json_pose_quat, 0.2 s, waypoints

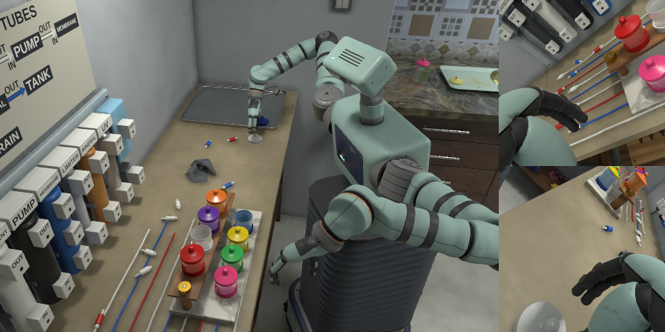R 303 -432 916, 1 1 -100, 51 86 1, 40, tips 12 13 104, 20 66 105, 6 66 105. L 438 399 1063, 0 0 -100, -100 4 0, 64, tips 13 -1 105, 20 -77 105, 5 -78 105. Base. Camera 658 891 1727, -20 -78 -59, -97 24 0
{"right": {"position": [0.303, -0.432, 0.916], "rotation": [0.001, 0.262, 0.965, 0.006], "gripper": 0.040, "thumb": [0.012, 0.013, 0.104], "index": [0.020, 0.066, 0.105], "middle": [0.006, 0.066, 0.105]}, "left": {"position": [0.438, 0.399, 1.063], "rotation": [0.000, 0.692, -0.722, 0.002], "gripper": 0.064, "thumb": [0.013, -0.001, 0.105], "index": [0.020, -0.077, 0.105], "middle": [0.005, -0.078, 0.105]}, "base": [0.000, 0.000, 0.000]}

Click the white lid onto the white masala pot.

{"right": {"position": [0.300, -0.435, 0.908], "rotation": [-0.002, 0.260, 0.965, 0.002], "thumb": [0.013, 0.013, 0.104]}, "left": {"rotation": [0.001, 0.692, -0.722, 0.002]}}
